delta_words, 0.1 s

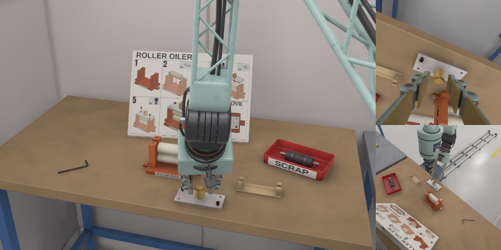R 37 659 922, -1 84 54, -100 1 -3, 42. Camera 721, 0 46 89, 100 0 0

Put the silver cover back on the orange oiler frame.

R down 16 away 10 tipaway 0
